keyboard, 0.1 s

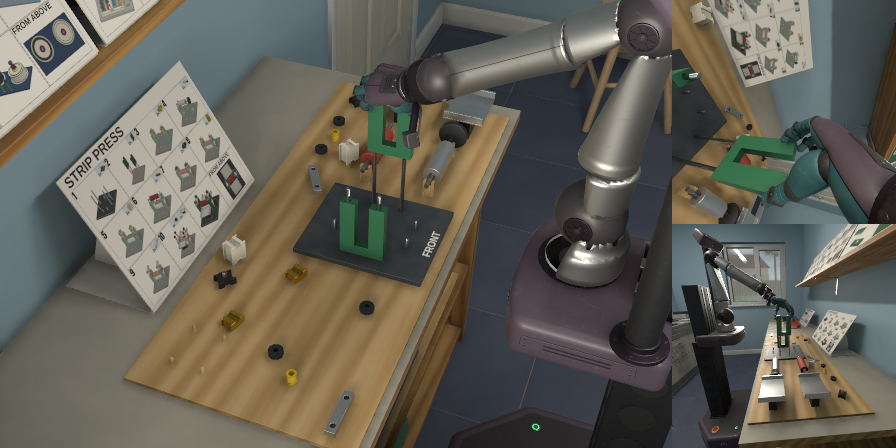R 100 964 1422, 22 76 62, -94 -1 34, 78, tips 15 1 126, 22 90 127, 4 98 126, -13 90 122, -27 92 108. Base. Camera 1237, 0 66 75, 100 0 0

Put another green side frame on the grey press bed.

> f7 x15 thumb 1 -1 0 index -1 0 -1
